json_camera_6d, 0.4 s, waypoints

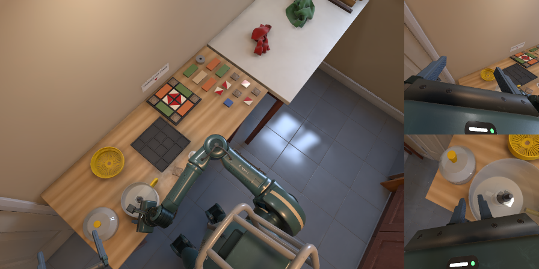R -267 330 938, -63 25 73, 6 -93 37, 28. L -333 281 585, -52 -70 49, 80 -19 57, 110. Base. Camera 1144, 9 -36 -93
{"right": {"position": [-0.267, 0.330, 0.938], "rotation": [-0.770, -0.282, -0.572, 0.062, -0.926, 0.373], "gripper": 0.028}, "left": {"position": [-0.333, 0.281, 0.585], "rotation": [0.310, -0.683, -0.661, 0.798, -0.191, 0.571], "gripper": 0.110}, "base": [0.000, 0.000, 0.000]}

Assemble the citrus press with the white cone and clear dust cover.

{"right": {"position": [-0.266, 0.329, 0.933], "rotation": [-0.769, -0.282, -0.573, 0.062, -0.926, 0.373], "gripper": 0.032}, "left": {"position": [-0.333, 0.281, 0.585], "rotation": [0.310, -0.683, -0.661, 0.798, -0.191, 0.571], "gripper": 0.110}, "base": [0.000, 0.000, 0.000]}
